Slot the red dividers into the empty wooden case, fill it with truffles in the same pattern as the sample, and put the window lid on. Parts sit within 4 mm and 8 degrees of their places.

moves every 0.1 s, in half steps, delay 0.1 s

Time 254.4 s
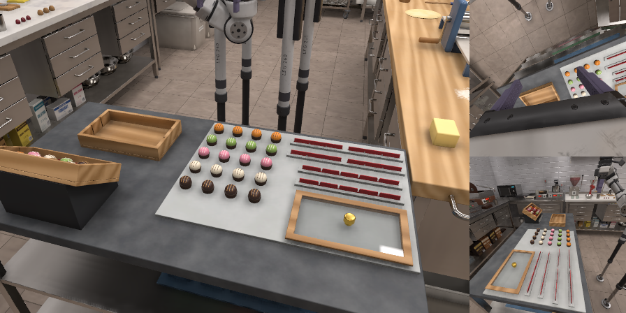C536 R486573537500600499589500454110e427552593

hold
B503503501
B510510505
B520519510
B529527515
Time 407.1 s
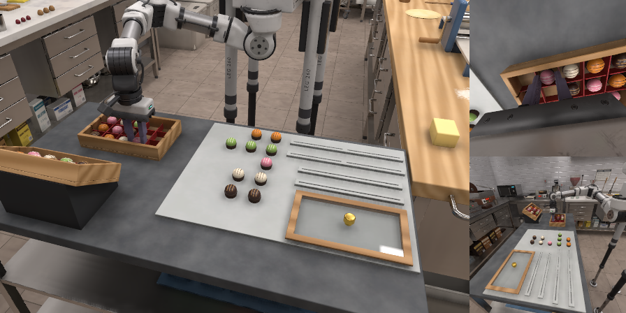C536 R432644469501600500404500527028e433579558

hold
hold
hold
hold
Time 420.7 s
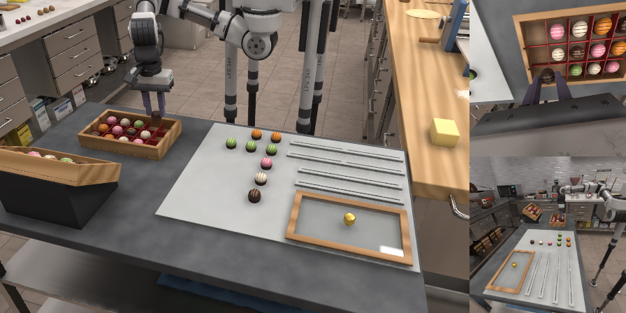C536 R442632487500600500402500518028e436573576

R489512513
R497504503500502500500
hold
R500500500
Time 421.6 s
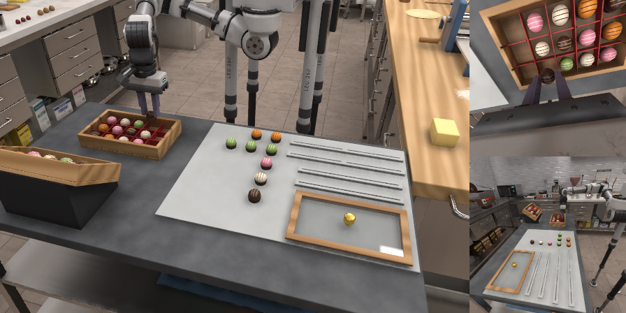C536 R438636492500600500404500527028e437574581

R500542498
R500534500
R500520500
R500508500
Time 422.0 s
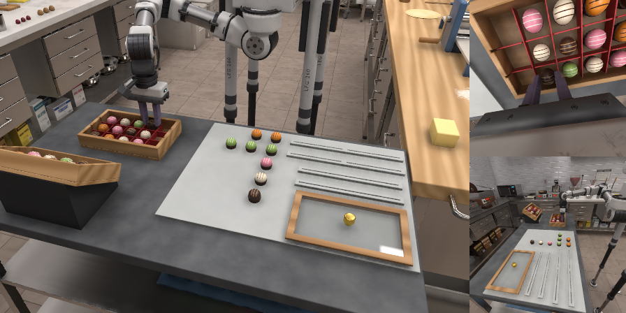C536 R438643491500600500404500527028e436577580

R500502500500500500510
R500500500500500500504
hold
hold
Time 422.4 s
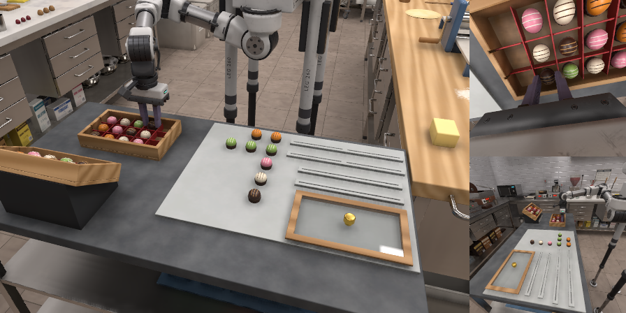C536 R438644491500600500404500527036e436578580

hold
hold
hold
hold
R500484500
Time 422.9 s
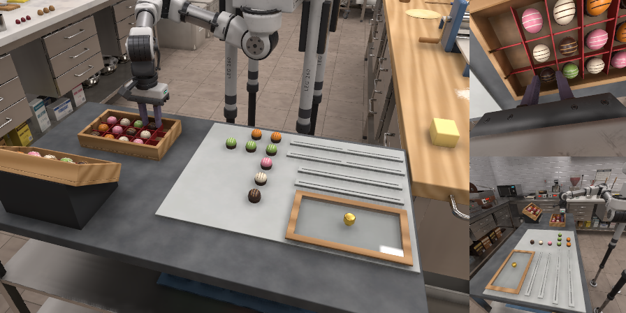C536 R438644491500600500404500527032e436578580

R505468497500496500500
R522458479500484500500
R541458456502470500509
R554468441502454500500
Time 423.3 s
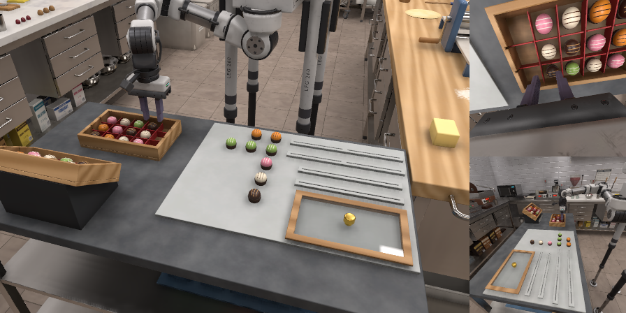C536 R441637488500600500402500519032e436575578

R563482433500442498500
R566492430500438498500
R566496430500438500500
R566498430500438500500
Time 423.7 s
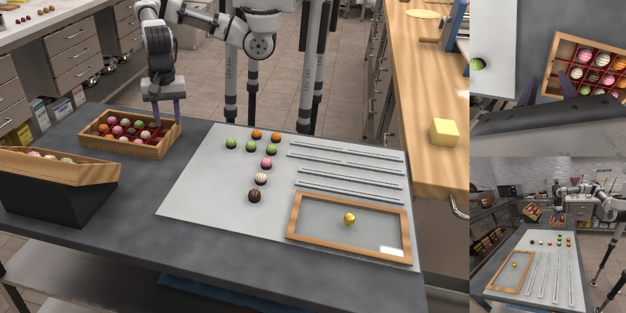C536 R455633474500600501403500476041e434575562

R567500432500436498500
R565500432500436498500
R564500430500438500500
R566500430500438500500
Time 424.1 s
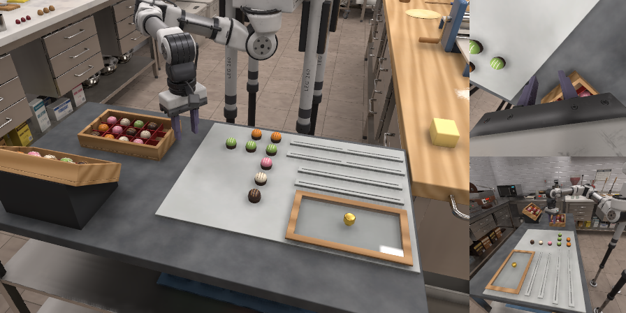C536 R469633459500600501425500433041e435577543

R566500430500438498500
R567500432498438498500
R567500432498438500500
R567502432500438500500
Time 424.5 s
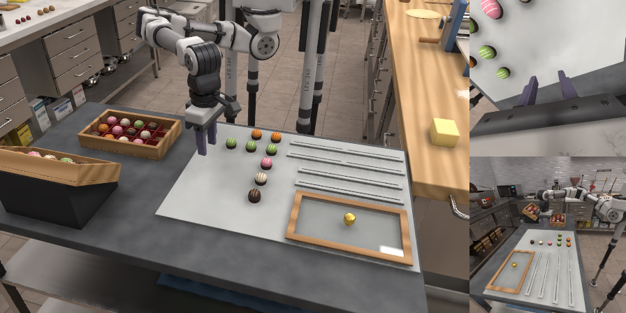C536 R484633443500600500464500407041e441580523

R566502430500438498500
R564504430500438498500
R565508432500438500500
R563514435498438500500
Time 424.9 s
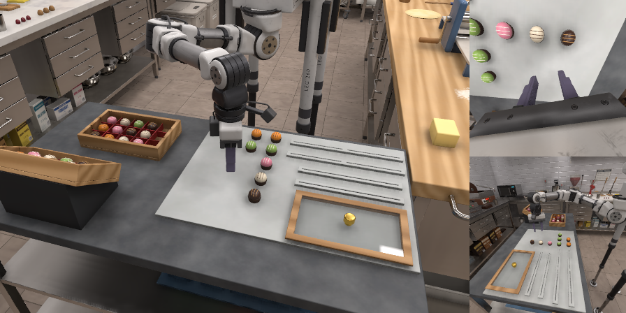C536 R500634426500600501517501401041e454583501

R560520439498442500500
R541522456500458500500
R523524476500476500500
R508516490498490498500
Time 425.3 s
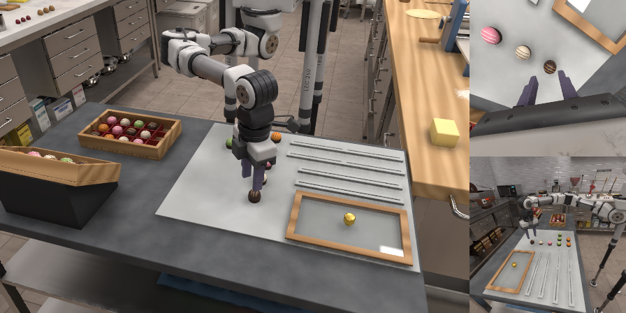C536 R510639416500600501548501412041e463587491

hold
R500498500500500500500
hold
R500500500
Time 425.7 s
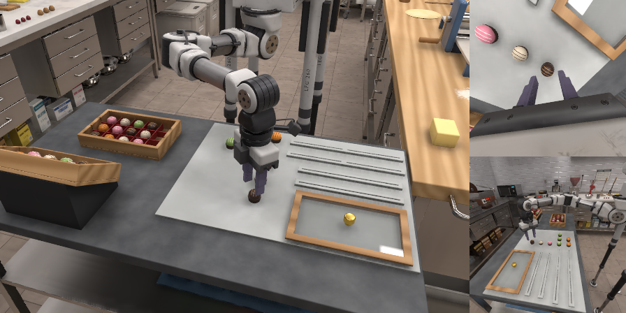C536 R510639416500600500549500413041e463587491

hold
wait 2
R500512500500500500495
R498524500
R498530498
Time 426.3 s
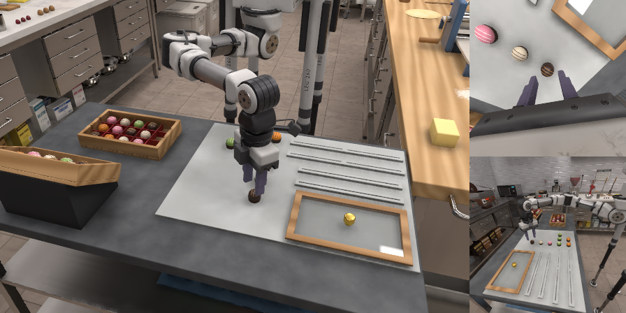C536 R510640416500600500549500413041e463588491

R498528498
R500516500
R500504500
hold
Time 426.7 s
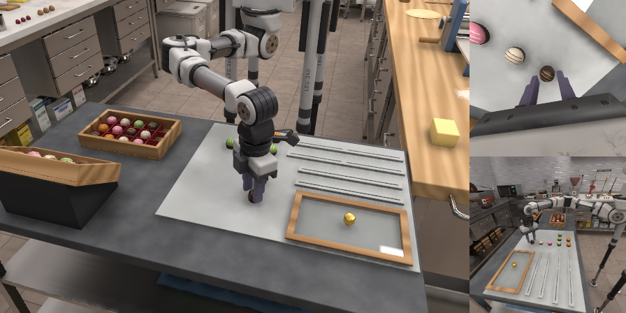C536 R509646416500600501549501413036e462590491

R500500500500500500489
hold
hold
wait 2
R500500500500500500496
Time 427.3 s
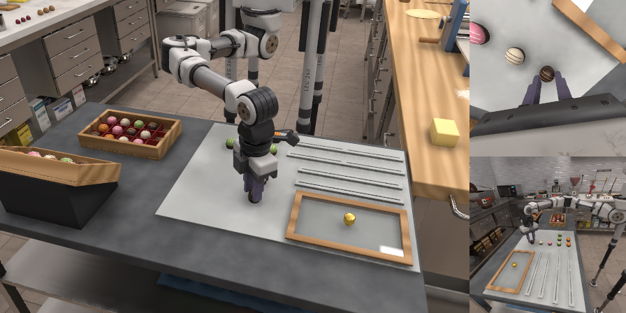C536 R509646416500600501549501413027e462590491

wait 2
R500484500
R495466503500502500500
R477446517498512500500
R454438535500524500500
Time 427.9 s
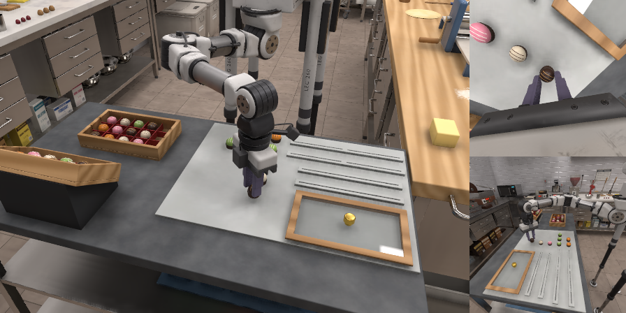C536 R507639417500600500545500411027e461587493

R432448552500540500500
R416468564500556500500
R411482569500562500500
R409492569502562500500
